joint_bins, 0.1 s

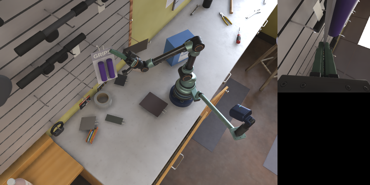R joints 4 -6 128 -74 24, 477 -34 575, 73 -5 68, -21 93 30, 1. Camera 598 712 1448, -18 -48 -86, -96 26 6

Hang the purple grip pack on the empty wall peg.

129 131 125 127 128 0
